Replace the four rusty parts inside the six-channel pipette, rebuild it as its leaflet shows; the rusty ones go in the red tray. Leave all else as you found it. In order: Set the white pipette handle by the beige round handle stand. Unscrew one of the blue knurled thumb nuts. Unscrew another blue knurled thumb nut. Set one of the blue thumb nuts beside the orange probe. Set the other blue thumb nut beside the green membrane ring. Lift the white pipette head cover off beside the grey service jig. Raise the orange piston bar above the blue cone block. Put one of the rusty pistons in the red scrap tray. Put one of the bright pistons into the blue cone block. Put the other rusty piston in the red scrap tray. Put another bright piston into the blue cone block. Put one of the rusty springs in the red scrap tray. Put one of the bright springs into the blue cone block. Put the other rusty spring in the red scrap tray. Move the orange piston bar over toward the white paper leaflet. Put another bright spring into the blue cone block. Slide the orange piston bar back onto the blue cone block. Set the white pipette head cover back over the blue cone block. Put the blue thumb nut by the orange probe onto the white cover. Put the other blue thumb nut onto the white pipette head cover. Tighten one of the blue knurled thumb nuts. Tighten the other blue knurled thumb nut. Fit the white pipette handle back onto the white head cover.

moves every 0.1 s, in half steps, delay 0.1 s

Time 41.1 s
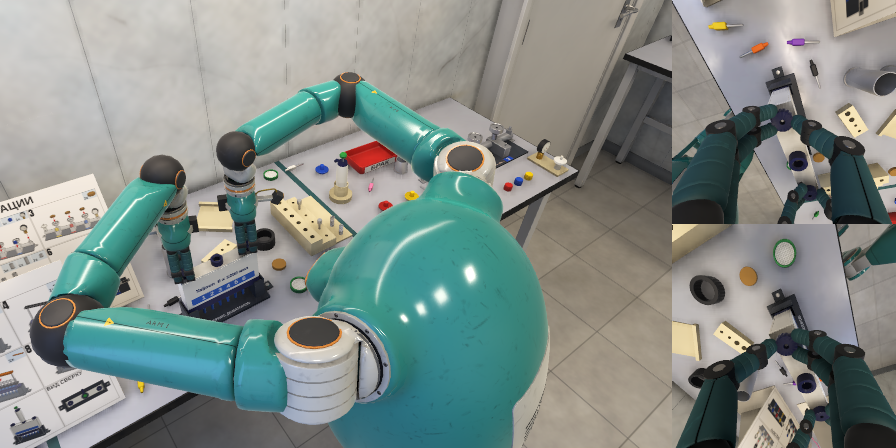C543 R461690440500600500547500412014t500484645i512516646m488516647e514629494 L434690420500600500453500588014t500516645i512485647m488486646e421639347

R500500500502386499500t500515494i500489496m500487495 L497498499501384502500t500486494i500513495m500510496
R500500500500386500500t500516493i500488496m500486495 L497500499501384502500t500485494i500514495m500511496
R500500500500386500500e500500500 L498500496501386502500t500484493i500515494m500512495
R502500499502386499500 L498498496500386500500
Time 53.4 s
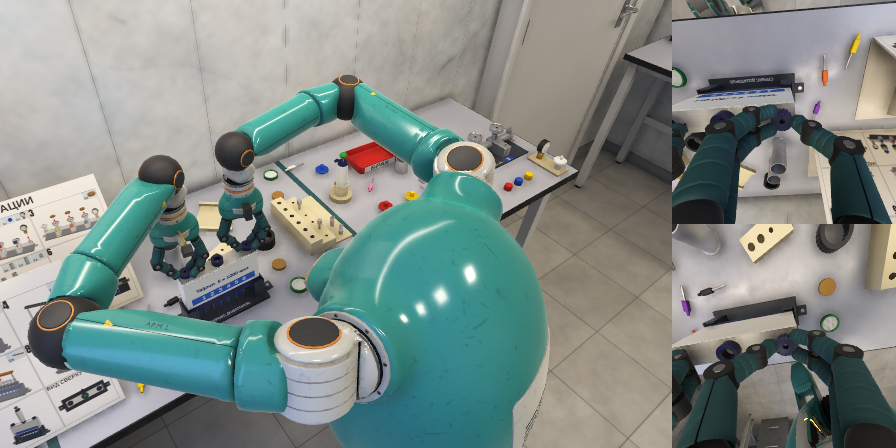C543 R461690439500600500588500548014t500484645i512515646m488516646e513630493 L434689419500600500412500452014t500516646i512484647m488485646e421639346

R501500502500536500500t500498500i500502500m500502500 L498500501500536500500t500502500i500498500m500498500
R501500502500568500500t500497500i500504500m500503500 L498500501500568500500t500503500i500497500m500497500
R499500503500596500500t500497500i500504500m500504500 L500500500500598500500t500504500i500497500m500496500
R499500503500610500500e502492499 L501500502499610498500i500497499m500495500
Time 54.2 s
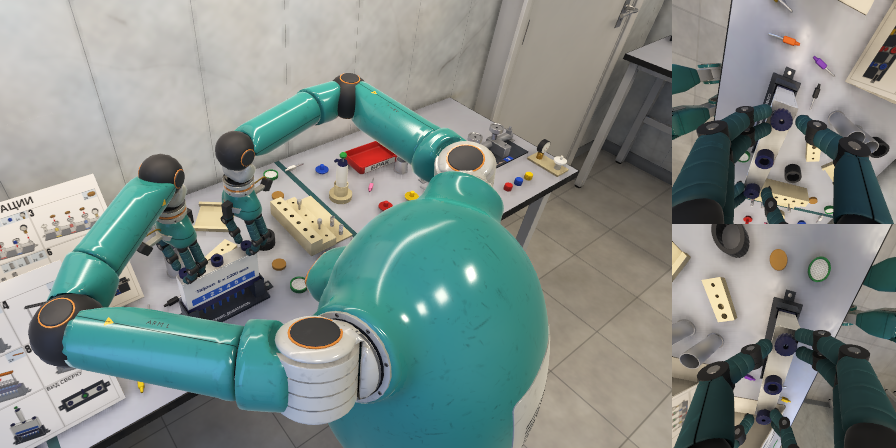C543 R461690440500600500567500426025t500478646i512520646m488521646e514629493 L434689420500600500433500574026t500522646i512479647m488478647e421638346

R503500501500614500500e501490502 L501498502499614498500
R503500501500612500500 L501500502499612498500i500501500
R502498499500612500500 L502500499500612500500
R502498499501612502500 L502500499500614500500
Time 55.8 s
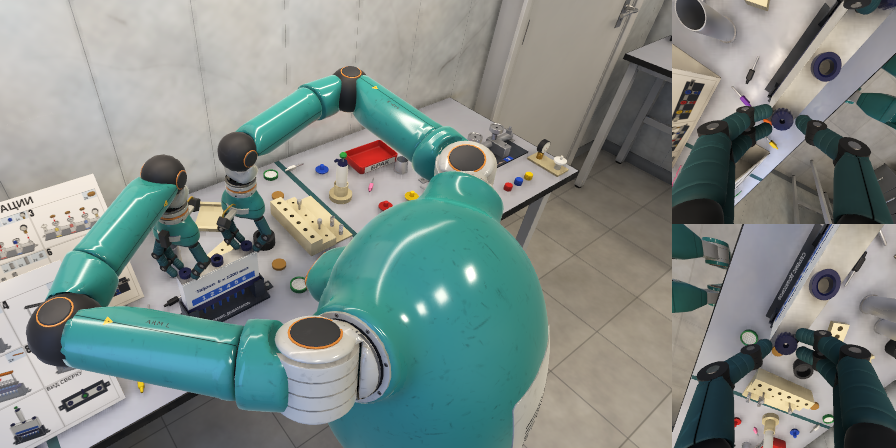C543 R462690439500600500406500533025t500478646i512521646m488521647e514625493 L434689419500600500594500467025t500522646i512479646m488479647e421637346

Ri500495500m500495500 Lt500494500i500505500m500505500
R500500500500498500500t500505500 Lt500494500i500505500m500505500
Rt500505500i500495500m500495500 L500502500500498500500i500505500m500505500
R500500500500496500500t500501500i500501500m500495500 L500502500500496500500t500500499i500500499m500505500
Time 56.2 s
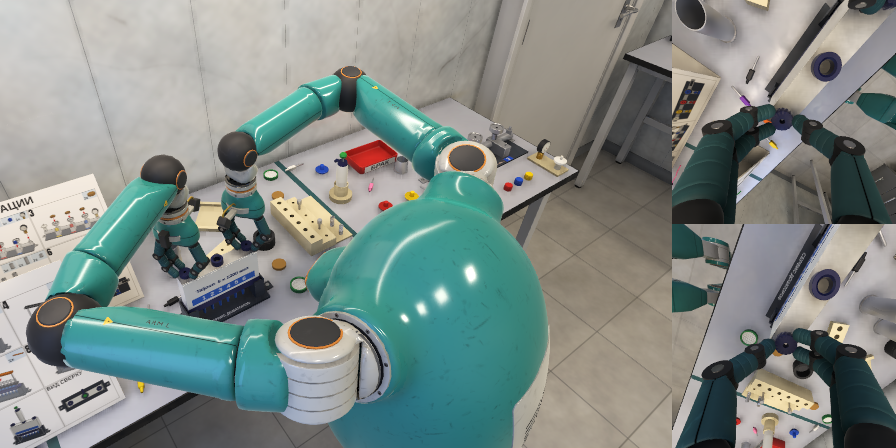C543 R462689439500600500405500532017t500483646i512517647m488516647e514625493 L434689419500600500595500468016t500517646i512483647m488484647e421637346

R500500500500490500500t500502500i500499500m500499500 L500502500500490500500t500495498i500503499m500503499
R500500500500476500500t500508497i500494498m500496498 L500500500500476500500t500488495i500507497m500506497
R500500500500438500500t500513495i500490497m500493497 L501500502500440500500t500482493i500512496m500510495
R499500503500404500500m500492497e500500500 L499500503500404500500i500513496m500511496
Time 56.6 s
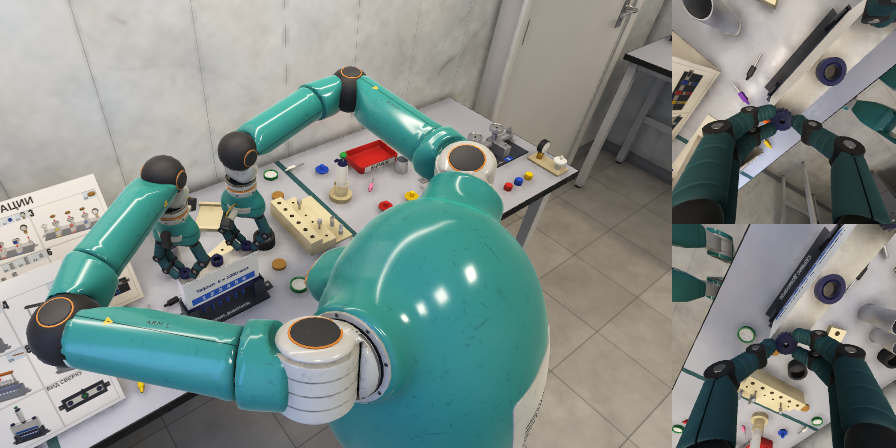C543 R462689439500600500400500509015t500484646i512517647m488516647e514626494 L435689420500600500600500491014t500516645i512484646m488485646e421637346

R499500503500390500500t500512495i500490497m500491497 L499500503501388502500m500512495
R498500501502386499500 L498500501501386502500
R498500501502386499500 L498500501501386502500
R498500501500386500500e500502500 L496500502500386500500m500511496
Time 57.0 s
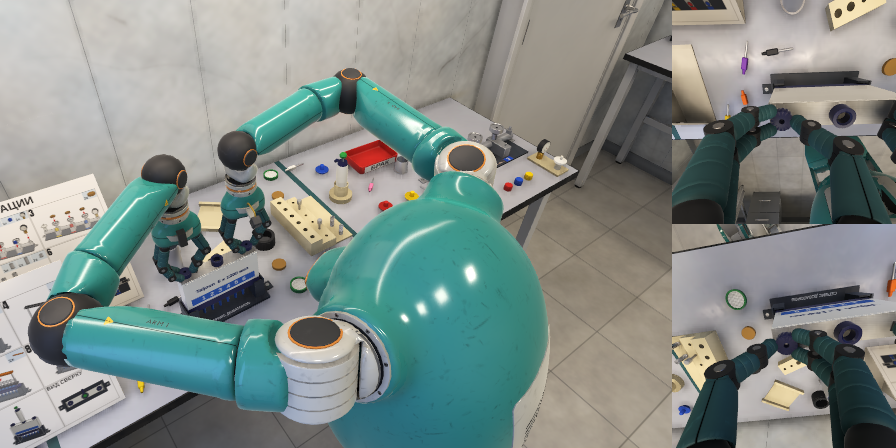C543 R462689440500600500435500424014t500485646i512516647m488515647e514627494 L434689420500600500565500576013t500515645i512484646m488485646e421638346

R498500501500386500500 L496500502500386500500
R498500501502386499500 L497500499501386502500
R500500500502384499500 L497500499501386502500
R500500500502384499500 L497500499500386500500
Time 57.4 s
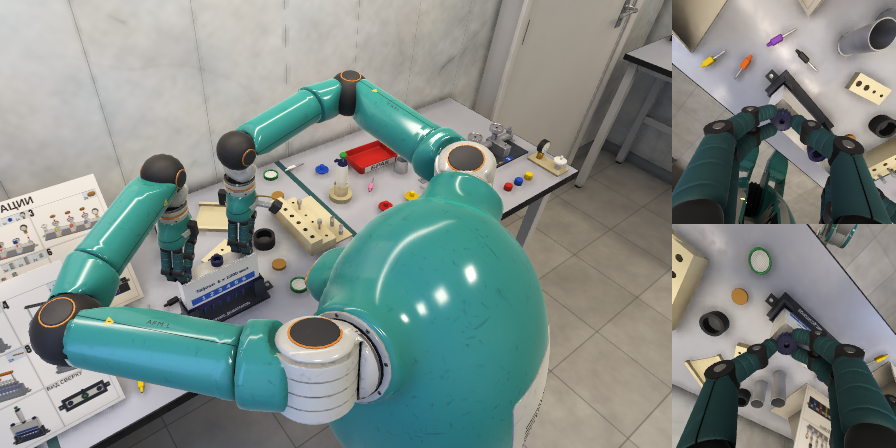C543 R461689440500600500506500400014t500485645i512516647m488515647e514628494 L434689420500600500495500600013t500515645i512484646m488485646e421638347

R500500500502386499500t500512495i500489496m500490496e500500500 L497500499500384500500
R500500500500386500500t500514494i500488495m500489496 L497500499501384502500
R500500500500386500500t500515493i500487495m500488495 L499500498501386502500
R501500502502386499500t500516493i500487495m500487495 L499500498500386500500e499494498
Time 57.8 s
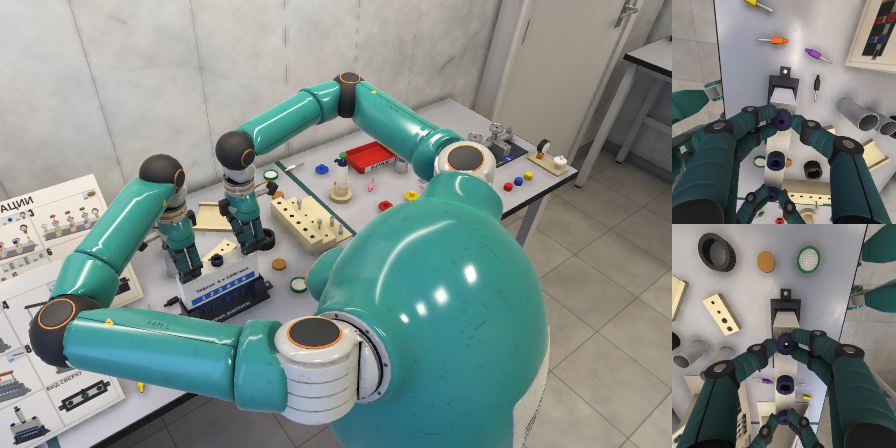C543 R461689439500600500580500439013t500485645i512516646m488515646e514629493 L434689420500600500420500560013t500515645i512484647m488485646e421639346

R500500500502386499500 L498500496500386500500
R502498499502384499500m500488496e500498500 L498500496501386502500
R502498499500384500500 L499500498501386502500
R502500499500394500500 L499500498500392500500
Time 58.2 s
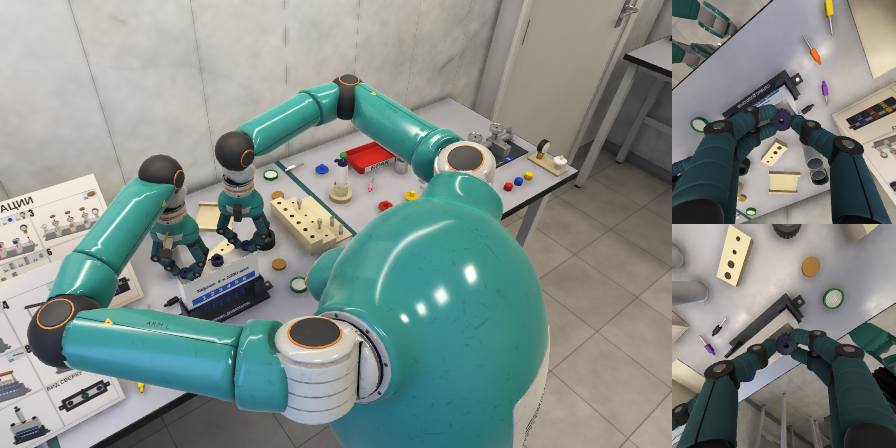C543 R461689439500600500598500522013t500485645i512516646m488515646e513630493 L433689420500600500402500479013t500515645i512484647m488485646e421638346

R501500502500434500500 L499500498500432500500
hold
L500500500
hold
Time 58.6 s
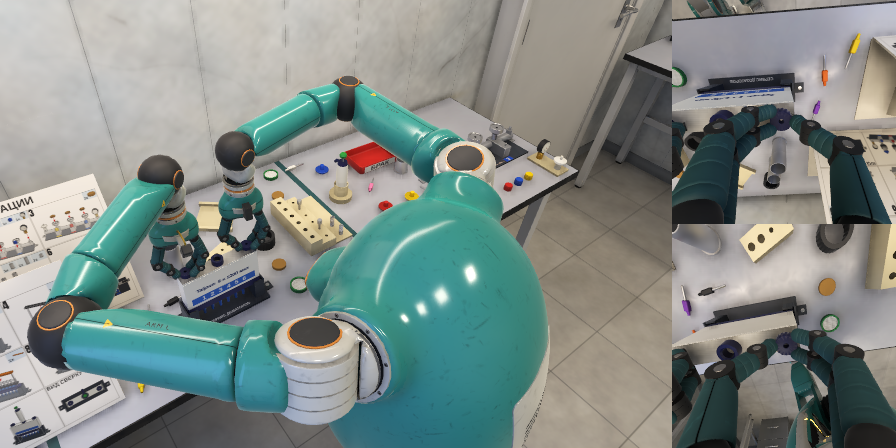C543 R461689439500600500587500549013t500484646i512516646m488515646e513631493 L433689419500600500413500451013t500515645i512484647m488485646e421638346

Rt500512495i500490497m500491497 Lt500489495i500510496m500509496
Rt500504498i500497499m500497499 Lt500496499i500503499m500503499
R501500502500504500500t500499500i500501500m500501500 L500500500500504500500t500501500i500499500m500499500
R500500500500516500500t500498500i500502500m500502500 L500500500500516500500t500502500i500498500m500498500
R498500501500536500500t500498500i500504500m500503500 L500500500500536500500t500503500i500497500m500497500
R499500503500568500500t500497500i500505500m500504500e500492500 L500500500500568500500t500504500i500496500m500496500
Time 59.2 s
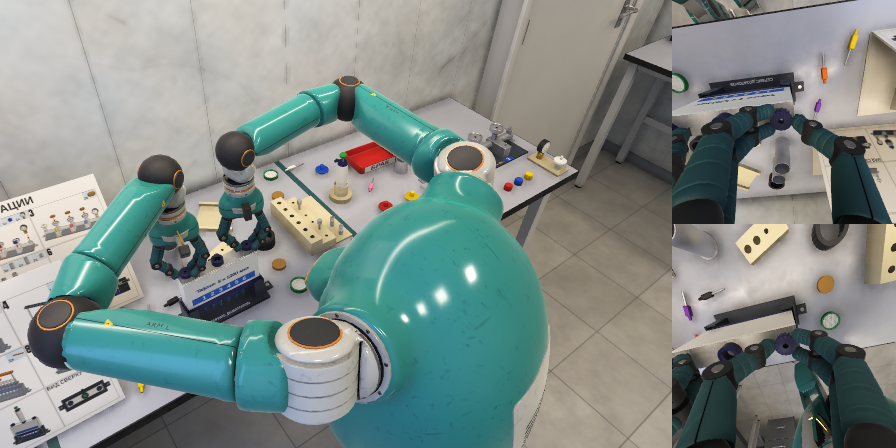C543 R461689439500600500595500530019t500481646i512519647m488518647e513631493 L433689419500600500405500470020t500518646i512481647m488482646e421638346

R499500503500598500500t500496500m500505500 L501500502500596500500m500496500
R501500502500610500500i500502500 L501500502498610501500i500499500m500497500
R501500502500612500500m500502500 L501500502498612501500t500502500m500499500
R501500502500612500500e500492500 L501500502499612498500
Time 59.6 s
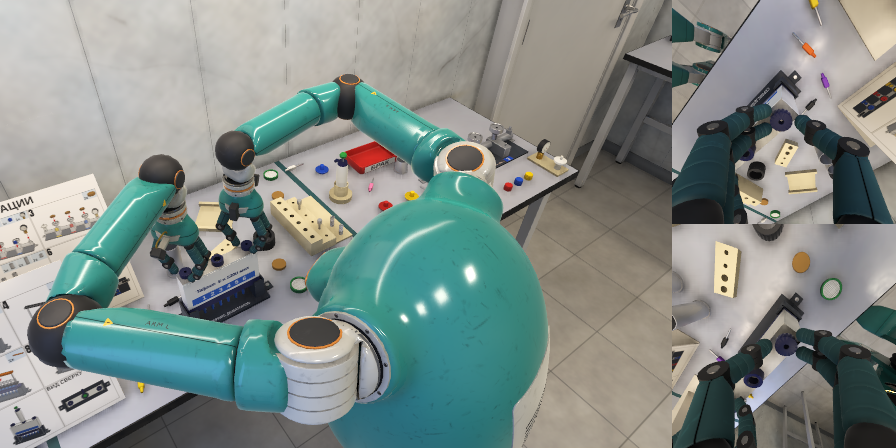C543 R461689440500600500587500451026t500478646i512521647m488521647e513630494 L433689420499600500413500549025t500521646i512479647m488479646e421638346

R501500502500612500500 L501500502499612498500
R502498499500612500500 L501500502499614498500
R502498499500614500500 L501500502499614498500
R503500501500614500500e503492501 L503500501500612500500
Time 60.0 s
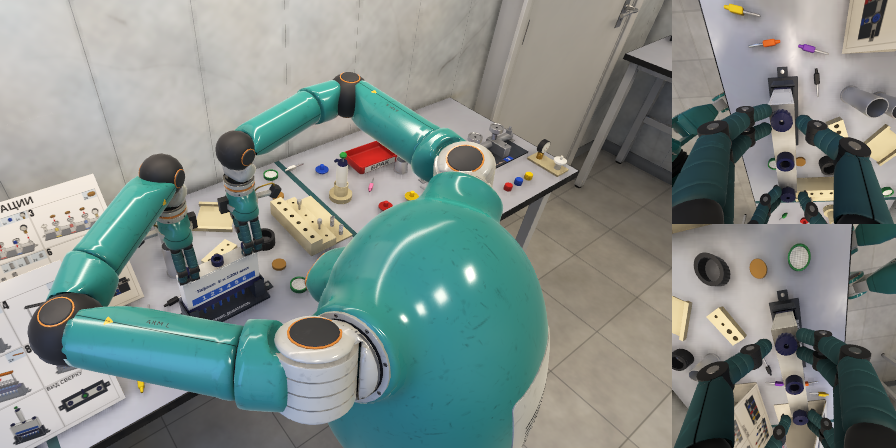C543 R462689440500600500520500402026t500478646i512521647m488521647e514628494 L434689420500600500480500598026t500522646i512479647m488479646e421638347

R503502501498612501500 L503500501500612500500
R502500499498612501500 L502500499499614498500
R502500499500612500500 L502502499499612498500
R500500500500614500500e499488498 L502500499500612500500
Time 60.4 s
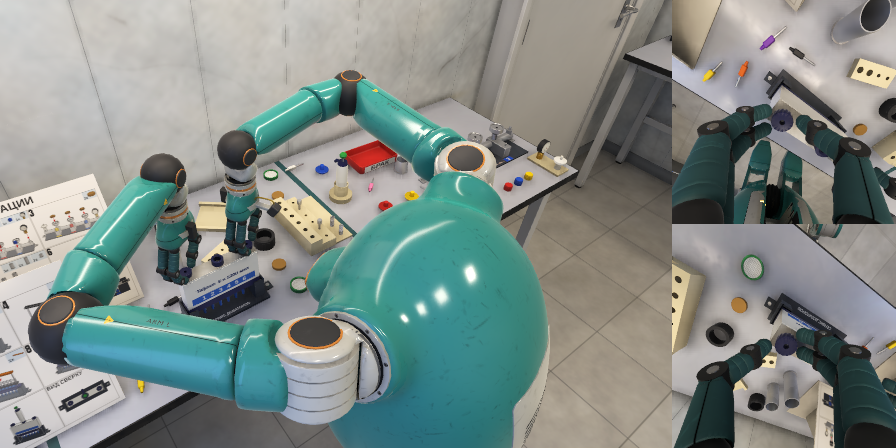C543 R462689440500600500439500421026t500478646i512521647m488521647e514627494 L434689420500600500561500580026t500522646i512479647m488479646e421638347

R499500498500614500500 L501500497500614500500
R501500497500612500500 L501500497499614498500
R501500497500612500500 L501500497499612498500
R501500497500612500500 L499500498499612498500
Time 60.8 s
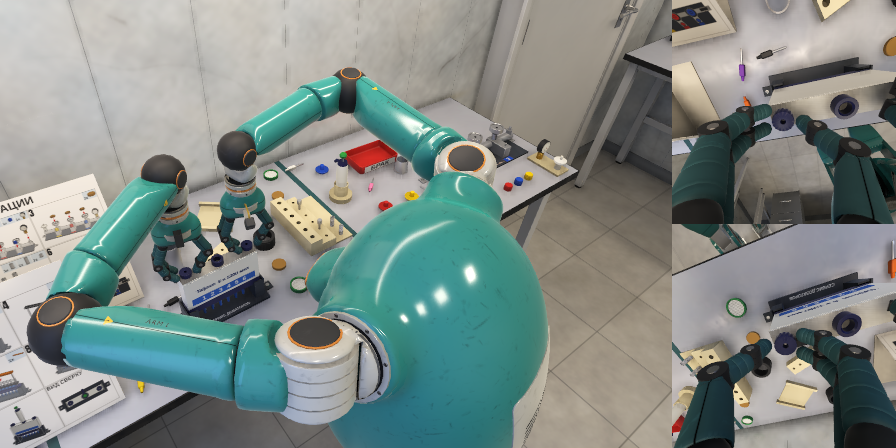C543 R462689439500600500401500483026t500478646i512521647m488521647e514626493 L434689420500600500599500517026t500522646i512479647m488479646e421637346

R501500497498606501500e502490499 L499500498500604500500
R500500500498566501500 L500500500500566500500
R500498500500524500500
hold
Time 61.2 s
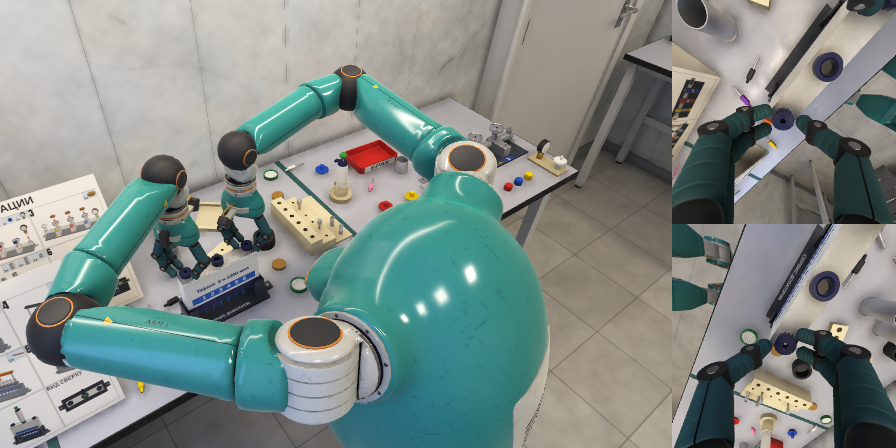C543 R462689439500600500406500533026t500478646i512521647m488521647e514624493 L434689419500600500594500467026t500522646i512479647m488479646e421637346

hold
R500500500500498500500t500505500i500496500m500496500 Lt500495500i500505500m500504500
Rt500506500i500495500m500495500 Lt500494500i500506500m500505500
Rt500506500i500495500m500495500 Li500506500m500505500
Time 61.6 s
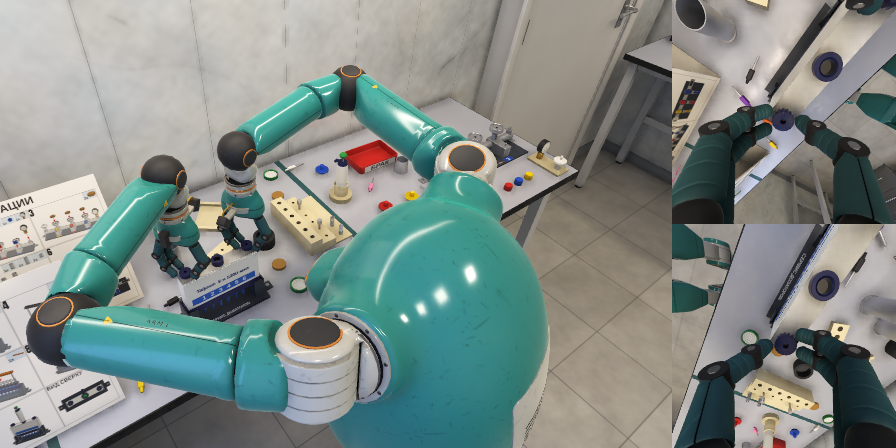C543 R462689439500600500406500533019t500482646i512518647m488518647e514624493 L434689420500600500595500467018t500518646i512483647m488482647e421637346

R500500500500496500500t500506500i500495500m500495500 L500500500500496500500t500499500i500506500m500505500
R500500500500488500500t500501500i500495500m500499500 L500500500500488500500i500501499m500505500
R498500501500476500500t500506497i500496498m500496498 L498500501500476500500m500505500
R499500503500440500500t500513494i500492496m500491496 L500500500500440500500t500492498i500506498m500503499
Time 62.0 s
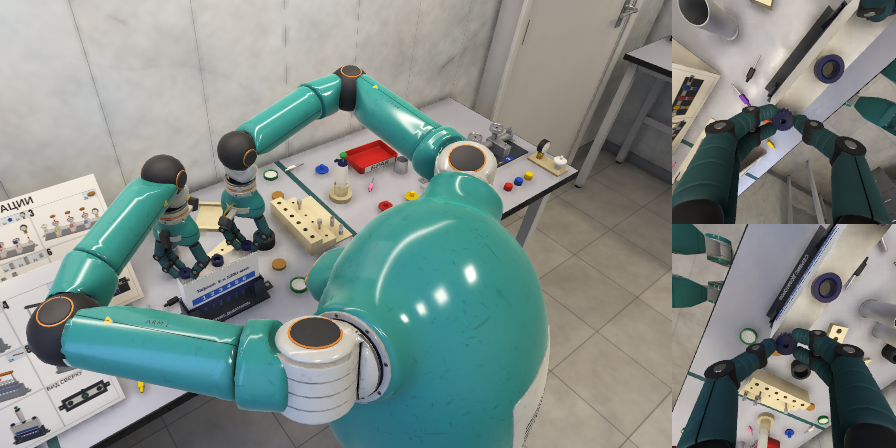C543 R462689439500600500403500524016t500483646i512516647m488517647e514625493 L434689420500600500597500477017t500519646i512484647m488485647e421637346

R501500502500404500500t500518492i500489495m500488495 L501500502501404502500t500486495i500510497m500506497
R499498503500390500500m500489496e501502502 L501500502501390502500i500510497m500507497
R499498503500386500500i500489496 L499500503500386500500t500487495i500511497m500508497
R498498501500386500500 L498500501500386500500
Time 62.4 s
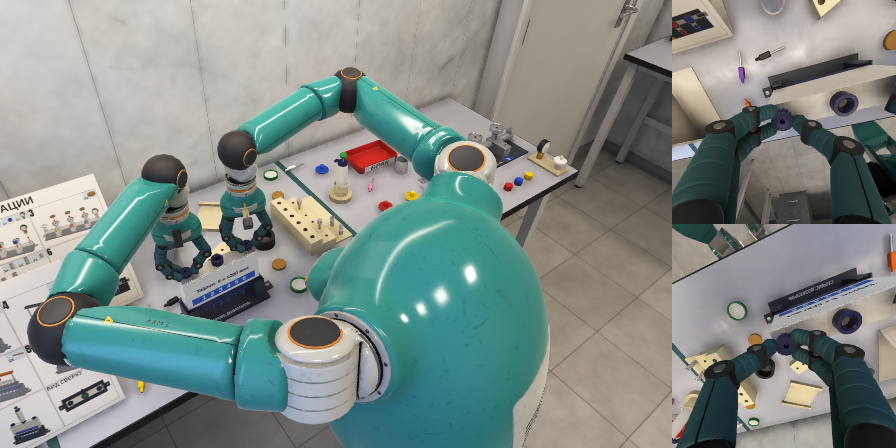C543 R462689440500600500420500439013t500485645i512516646m488516646e514626494 L434689420500600500579500561014t500516646i512485647m488485647e421638347

R498500501500386500500 L498500501501386502500
R498500501500384500500e499502498 L498500501501386502500
R498498501503384501500 L498500501501386502500
R497498499503386501500 L498500501501386502500
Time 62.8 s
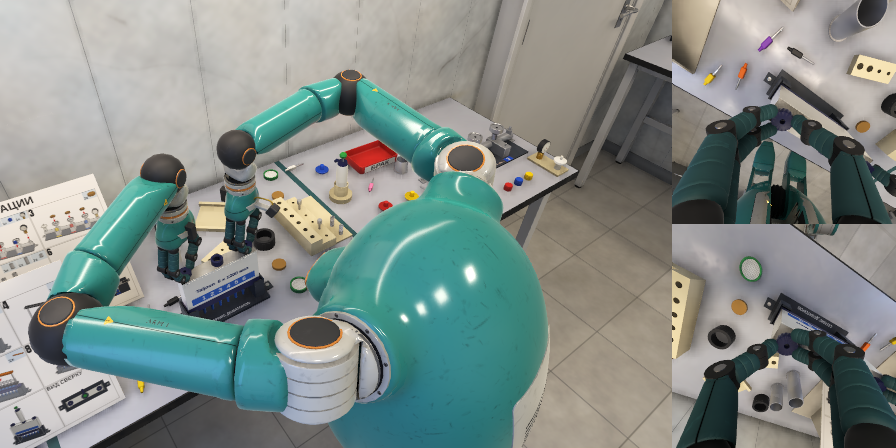C543 R461689440500600500495500400013t500485645i512516646m488516646e514627494 L434689420500600500506500600014t500516646i512485647m488485647e421638347

R499500498500386500500 L497500499500384500500
R499500498499386498500e498502501 L497500499500384500500
R500500500502386499500 L497500499501386502500
R500498500502384499500 L497498499501386502500t500486494i500512495m500510496e500494496
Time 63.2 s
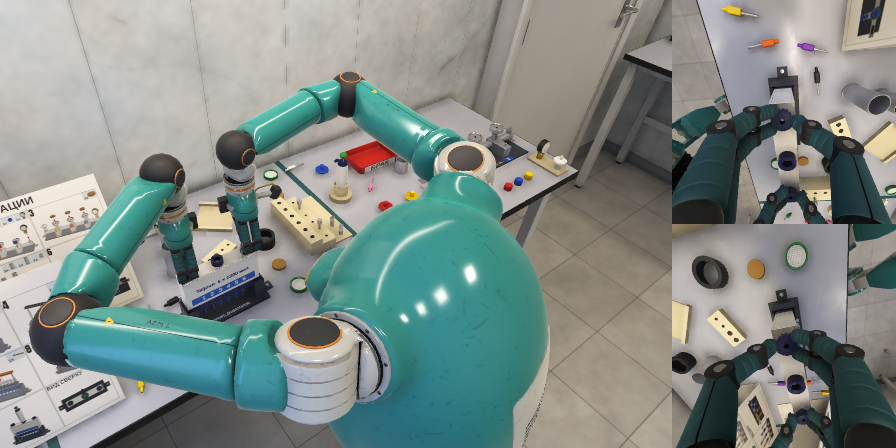C543 R461689440500600500565500424013t500485645i512515646m488516646e513628494 L434689420500600500435500576014t500516646i512485647m488485647e421639347

R500498500500384500500 L497498499501386502500t500485494i500513495m500511496
R500498500500386500500 L499500498501384502500t500483493i500514494m500512495
R502500499500386500500 L498502496501384502500
R501500497500386500500e497500499 L498500496501386502500
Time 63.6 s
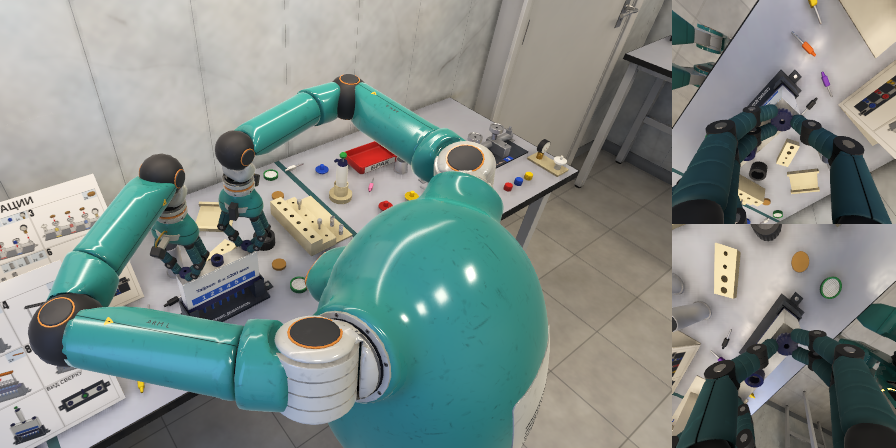C543 R461689439500600499599500511013t500485645i512515646m488516646e513630493 L433689420500600500401500489013t500515646i512485647m488485646e421638346

R502500499502394499500 L498500496500394500500t500484493
R502498499502434499500 L499500498500434500500
R501498502500476500500 L499500498500476500500
R501500502
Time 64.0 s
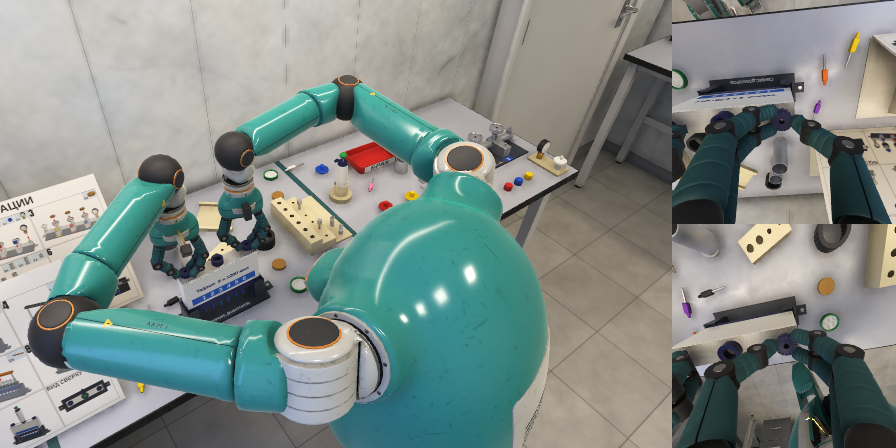C543 R461689439500600500587500549013t500485645i512515646m488516646e513630493 L433689420500600500413500451013t500515646i512485647m488485646e421639346

hold
Rt500512495i500491497m500491497 Lt500488495i500511496m500509496
Rt500504498i500497499m500497499 Lt500496499i500504499m500503499
R501498502500504500500t500499500i500501500m500501500 L499500498500504500500t500501500i500499500m500499500
R500498500500518500500t500498500i500502500m500502500 L500500500500518500500t500502500i500498500m500498500
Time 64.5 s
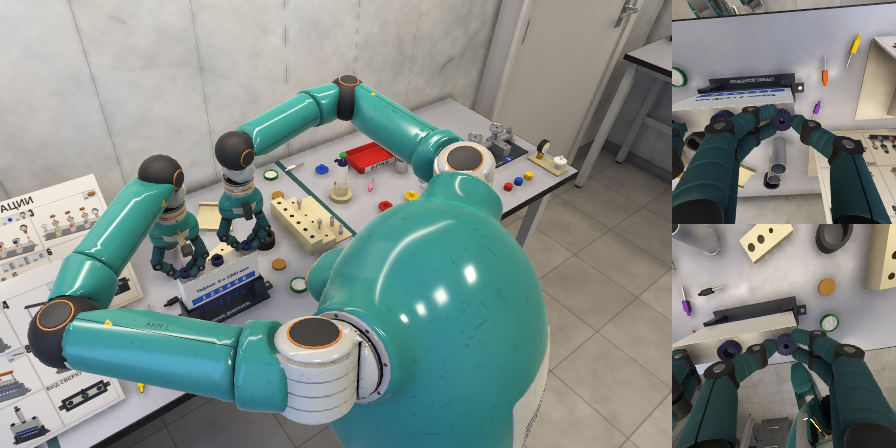C543 R461689439500600500588500548016t500483646i512516646m488516646e513630493 L433689419500600500412500452015t500516646i512483647m488484647e421639346

R500500500500536500500t500498500i500504500m500504500 L500500500500536500500t500503500i500497500m500497500
R499500503500568500500t500497500i500504500m500504500 L500500500500568500500t500504500i500497500m500496500
R499500503500596500500 L498500501500596500500t500504500i500496500m500495500
R501500502500610500500t500497500m500501500e502490499 L499500503500610500500i500498500m500496500
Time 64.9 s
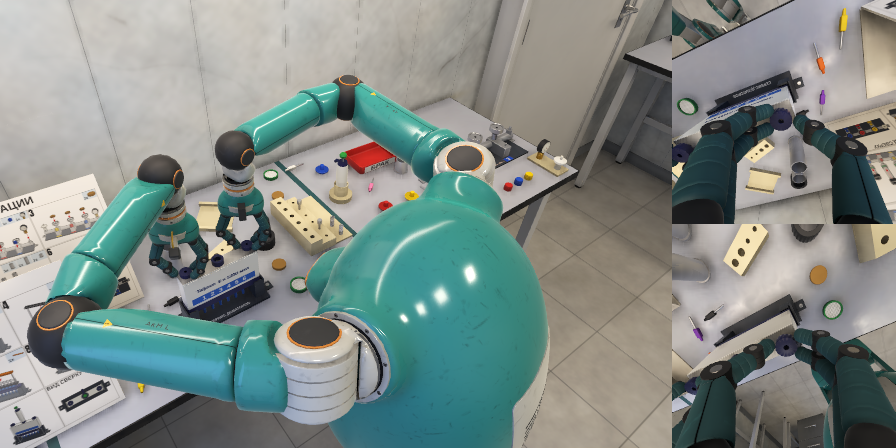C543 R461689439500600500600500502023t500480646i512520646m488521646e513630493 L433689420500600500400500498024t500521646i512480647m488480647e421638346

R500500500500612500500 L501500502500612500500m500499500
R501498502500612500500 L504498503500612500500i500500499
R503502501500612500500 L503500501497614499500
R501500502500614500500 L501500502497614499500
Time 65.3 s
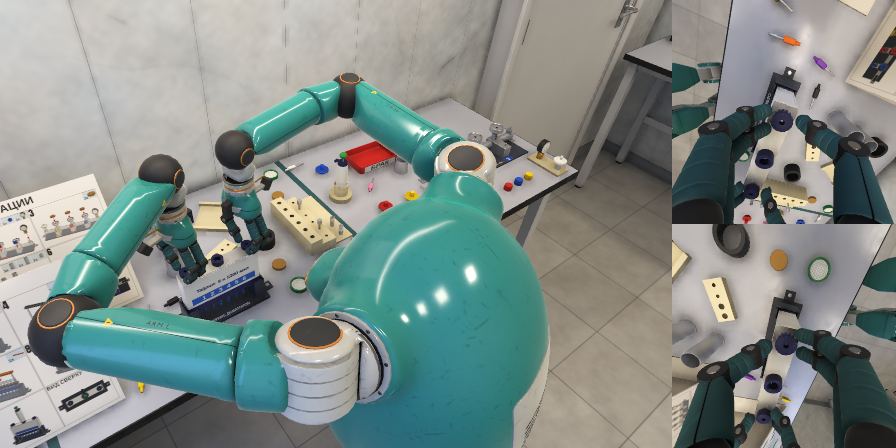C543 R461689440500600500559500419025t500478646i512520646m488521646e514629493 L434689420500600500441500581026t500522646i512479647m488479647e421638346

R501500502500612500500e503490501 L501500502500612500500
R503500501500612500500 L503500501500612500500
R502498499501614502500 L502500499499612498500
R502500499500612500500 L502500499499612498500
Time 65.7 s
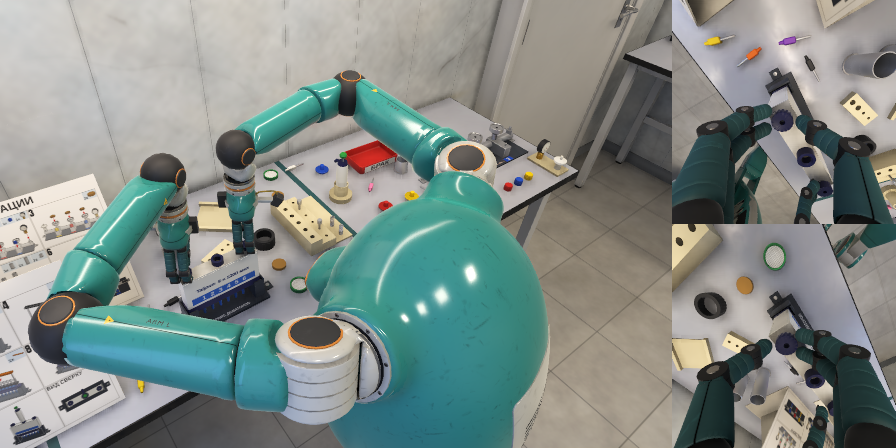C543 R462689440500600500488500401025t500478646i512520646m488521646e514627493 L434689420500600500511500599026t500522646i512479646m488479647e421637347

R502500499498612501500e501492502 L502500499499614498500
R502500499498614501500 L502500499500614500500
R502500499500614500500 L502500499500614500500
R501498497500612500500 L500498500499612498500
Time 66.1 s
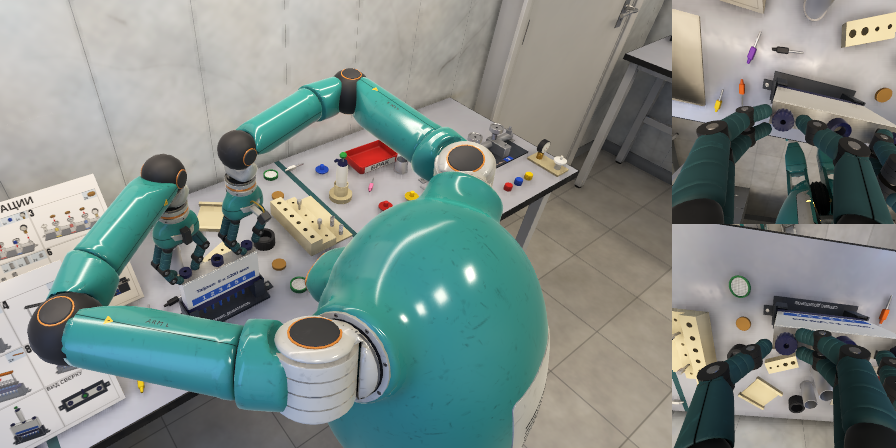C543 R462689440500600500412500453025t500478646i512520646m488521646e514626494 L434689420499600500588500547026t500522646i512479646m488479647e421637346

R501500497500612500500e499490498 L501500497499612498500
R499500498500614500500 L501502497499612498500
R499500498500606500500 L499500498500606500500
R499500498500564500500 L499500498500566500500
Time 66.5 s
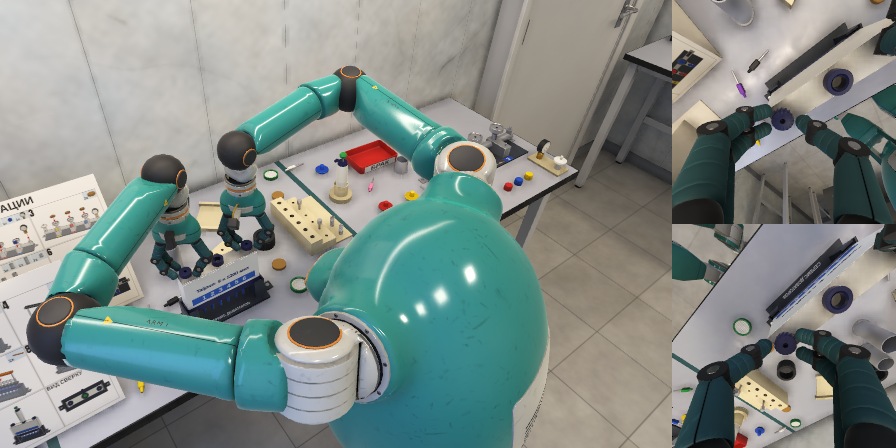C543 R462689439500600500403500523025t500478646i512520646m488521646e514625493 L434689420500600500597500477026t500522646i512479646m488479647e421637346

R500500500500522500500
L500500500
hold
Rt500505500i500496500m500496500 L500500500500500500500t500495500i500504500m500504500
Lt500494500m500505500
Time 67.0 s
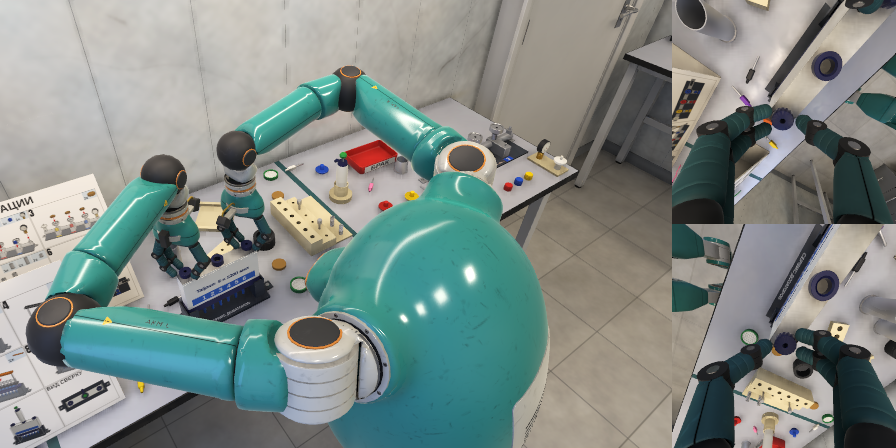C543 R462689439500600500405500533021t500480646i512519646m488519646e514625493 L434689419500600500594500467022t500519646i512480646m488480647e420637346

Rt500505500i500495500m500496500 Lt500494500i500505500m500505500
Rt500506500i500495500m500496500 L500500500500498500500i500505500m500505500
R500500500500498500500t500500499i500498500m500496500 L498500501500496500500t500499499i500499500m500505500
R500500500500490500500t500502499i500499500m500499500 L498500501500490500500i500499500m500505500
